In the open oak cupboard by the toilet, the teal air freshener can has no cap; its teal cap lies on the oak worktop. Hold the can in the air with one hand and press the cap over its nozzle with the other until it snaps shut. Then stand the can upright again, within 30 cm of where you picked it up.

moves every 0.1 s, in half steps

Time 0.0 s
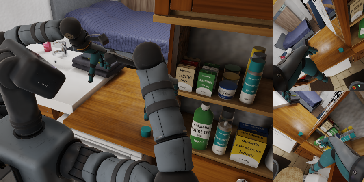C532 R518601384500600500542500591096t515488623i521606624m504606625r487607622l472604602e522593310 L470604439500600500458500409096t515512623i521394624m504394625r487393622l472396602e395573429

R496500499 L496500499
hold
Li501500500r500511501l500502501
Li502500500m501500500r500542494l502524507
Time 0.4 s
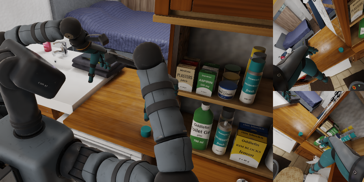C532 R518601384500600500542500591096t515488623i521606624m504606625r487607622l472604602e522593311 L470604439499600500458500409096t515512623i521394624m504394625r487393622l472396602e395573429

Lm502500500r502564467l506554496
Li502500500r503552448l507562468
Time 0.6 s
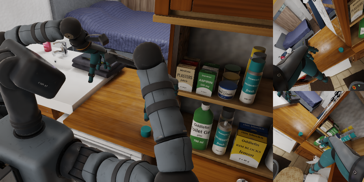C532 R518601384500600500542500591096t515488623i521606624m504606625r487607622l472604602e522593311 L470604439499600500458500409096t515512623i523395624m505394625r488436614l474422609e395573429

Lr502525456l504538454
Ll502512462
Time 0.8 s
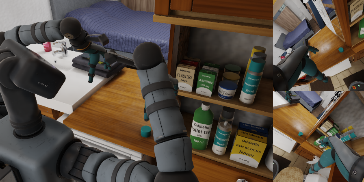C532 R518601384500600500542500591096t515488623i521606624m504606625r487607622l472604602e522593311 L470604439499600500458500409096t515512623i524395624m506394625r490461575l478462577e395573429

Lr500500495l500500484
Li500502501r500499495l501500494
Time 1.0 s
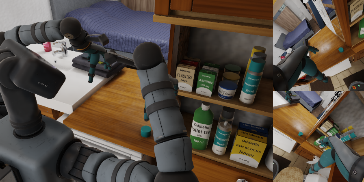C532 R518601384500600500542500591096t515488623i521606624m504606625r487607622l472604602e522593311 L470604439499600500458500409096t515512623i524395624m506394625r490461570l479461562e395573429

R500502500502502501500t500506501i500494501m500494500r500494500l500496502 L498502499t500494501i500509501m500506500
R506508502503508503500t500511501i500489501m500488500r500488500l500491504 L502508501500502500500t500489501i500514501m500512500
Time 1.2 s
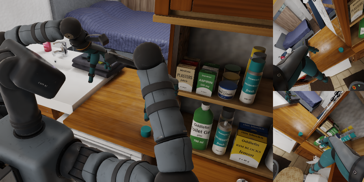C532 R518601384499600501542500591096t515489623i521604625m504605625r487605622l472603603e522594310 L470604439499600500458500409096t515511623i524398625m506395625r490460567l479461560e395573429

R517518507504516508500t500511501i500488501m500488500r500488500 L509520505500506500500t500489501i500512500m500512500
R528528511505522510500t500512500i500488500m500488500r500488500 L514530509500508500500t500487500i500509499m500512500
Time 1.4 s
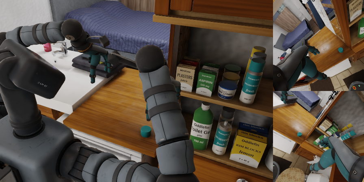C532 R520603385497600502548500588083t515498624i521595626m504596625r488596622l472597606e523595311 L471606440499600500456500410081t515502624i524408626m506404625r490460567l479461559e396574430

R537538516507528513500t500509500i500493500m500493500r500494500l501495502 L519540512500510500500t500494500i500504500m500505500
R543546518506534514500t501519500i500491500m500495500r500494500l501494503 L525546514501512498500t500494500i500503500m500505500
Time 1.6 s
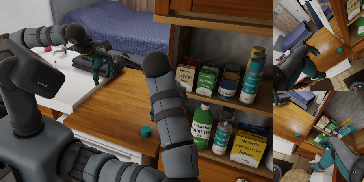C532 R525607386492600505557500582070t515504624i521589626m504590625r488590622l472595606e526599311 L474611441499600500453500412071t515496624i524412625m506410625r490460567l479461559e397576432

R545548518504534514500t500502500i500499500r500498500l500492503 L527550515501514498500t500494500i500504500
R546548519504532514500t500504500i500498500m500498500r500496500 L525550514500514500500t500484500i499509500m500508499r500500497l500499498
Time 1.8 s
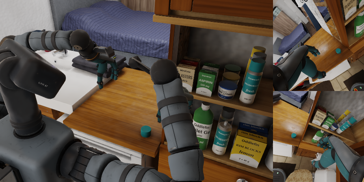C532 R530613389487599508567502574059t516513625i521585626m504588625r488588622l472590609e528603312 L477616443500600500448500415067t515494624i524413625m506411625r490460567l479461559e398578435

R546550519504528514500t501524496i500486499m500491499r500497500 L525550512500514500500t500497500i500502500m500502500r500500499l500499500
R546550519506526514500t500499500i500498500m500497500 L525550512501514498500t500503500i500497500l500500501e516522516
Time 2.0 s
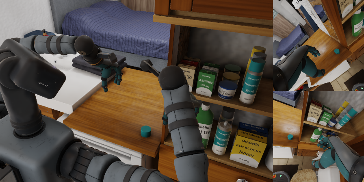C532 R535618391482598512575506566054t515515624i521583626m504586625r488586622l472587610e531608314 L481622445499600500443500418054t515486624i523418625m506415625r490460565l479460558e400581437

R543544516508522515500e519548512 L523546514501512498500r500500501
R534538513510516514500i500507500e501524492 L519538512501510498500
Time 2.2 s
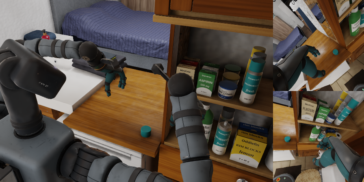C532 R540624394477596516580509560052t516516624i521582626m504584625r488585622l472587610e534614315 L484627446499600500439500420063t515491624i524414625m506414625r490460566l479461559e401583439

R528534511511512512500e487504475 L516534509500508500500t500502500
R532538510516514516500e475488465 L516538509500510500500
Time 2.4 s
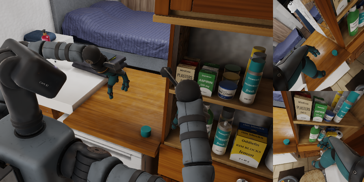C532 R544627395473594522582510557059t515510625i521584625m504585625r488585622l472587610e532614313 L486631448499600500437500423064t515493624i524413625m506413625r490460566l479461560e403585440

R542546513525516521500e471492459 L522546511501512498500
R546552515534518524500 L527550515501512498500
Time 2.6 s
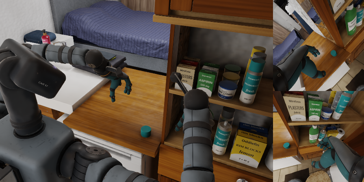C532 R548632397468589532584512553060t515509625i521584625m504585625r488585622l472587610e529613308 L489636449500600500433500426065t515493624i524413625m506413625r490460566l479461560e405588442

R546552513543522524500 L528550517500512500500
R545550510547524523500 L527550515500514500500
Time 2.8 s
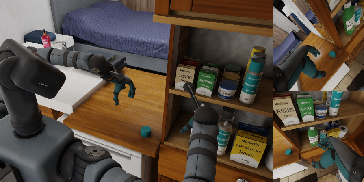C532 R554638400463580548587512548060t515509625i521584625m504585625r488585622l472587610e525613303 L492642451499600500430500429065t515493624i524413625m506413625r490460566l479461560e407592443

R539548510547526523500 L525550514501514498500
R536548511546528521500 L524550516501512498500
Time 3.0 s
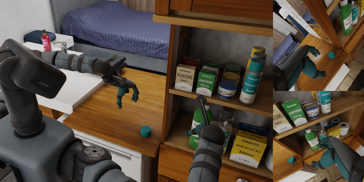C532 R559642402462566565590512542060t515509625i521584625m504585625r488585622l472587610e522614301 L495648452500600500426500433065t515493624i524413625m506413625r490460566l479461560e409596445

R534548511546532519500 L524550516501512498500
R534548511545534516500 L525550514500514500500
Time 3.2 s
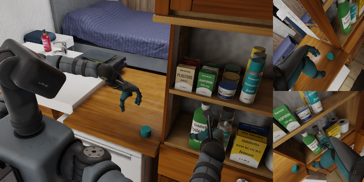C532 R563647404466550579594512533060t515509625i521584625m504585625r488585622l472587610e522616300 L499653454500600500423500436065t515493624i524413625m506413625r490460566l479461560e412600446

R532544512544536514500 L525548514500514500500
R529544515543536511500e533476542 L527548513501512498500e529532501
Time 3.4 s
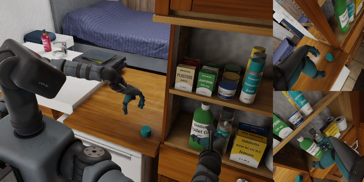C532 R567652406475534591597513522060t515509625i521584625m504585625r488585622l472587610e523615301 L502659456499600500419499441065t515493624i524413625m506413625r490460566l479461560e414604447

R531546516540540506500e544498552 L525550514501512498500
R536546513537546503500 L525550514500514500500
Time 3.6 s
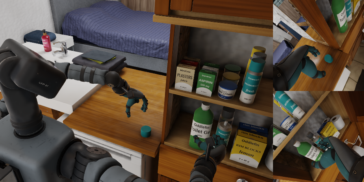C532 R571657408487519597599513510060t515509625i521584625m504585625r488585622l472587610e528614307 L505665458500600500417500445065t515493624i524413625m506413625r490460566l479461560e417607447

R533544515532550500500 L527550515501514498500
R531542516523552495500 L527550515501512498500
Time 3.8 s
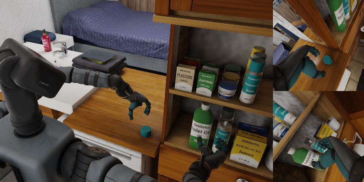C532 R576661410506507600599514494060t515509625i521584625m504585625r488585622l472587610e533619313 L509670459500600500414500449065t515493624i524413625m506413625r490460566l479461560e420612447

R530540518512554489500 L525550514500512500500
R526534517504552487500 L523546514500512500500
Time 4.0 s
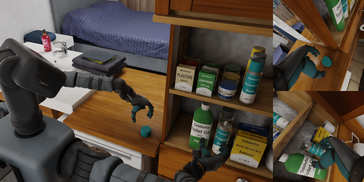C532 R580666412526502597596511474060t515509625i521584625m504585625r488585622l472587610e537626321 L512676461499600500411499454065t515493624i524413625m506413625r490460566l479461560e423617446

R520528515499546485500 L520540510501510498500
R515518511496536486500 L515530507501508498500e522546490
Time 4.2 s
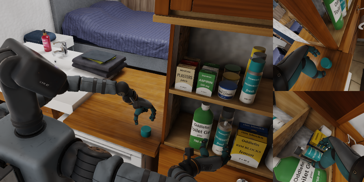C532 R584670413542500591590506458060t515509625i521584625m504585625r488585622l472587609e540633329 L515681463500600500410499457065t515493624i524413625m506413625r490460566l479461560e426621445

R508510507497524491500e505526529 L510520503501506498500e518540491
R503504503498514493500 L501512503e511526493
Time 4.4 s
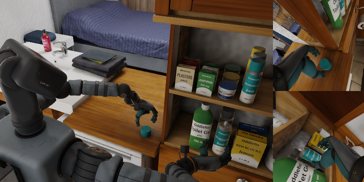C532 R585672414551500586586502449060t515509625i521584625m504585625r488585622l472587610e540637333 L516684463500600500409500460065t515493624i524413625m506413625r490460566l479461560e427626444

L498502499
hold
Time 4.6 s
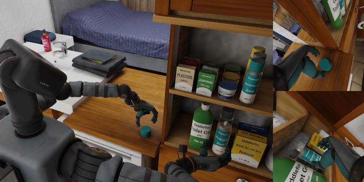C532 R586672414553500585585500447060t515509625i521584625m504585625r488585622l472587610e540638334 L516684464500600500408500460065t515493624i524413625m506413625r490460566l479461560e428627444

hold
hold
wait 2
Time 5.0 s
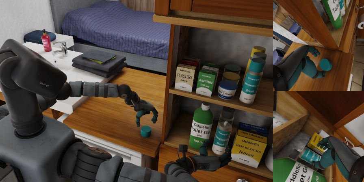C532 R586672414553500585585500447060t515509625i521584625m504585625r488585622l472587610e540638334 L516684464500600500408500460065t515493624i524413625m506413625r490460566l479461560e428627444

R496496499 L493498496
hold
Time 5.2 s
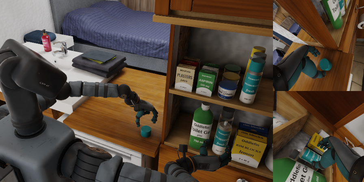C532 R586672414553500585585500447060t515509625i521584625m504585625r488585622l472587610e540638334 L516684463500600500408500460065t515493624i524413625m506413625r490460566l479461560e427627444

R494496498
hold
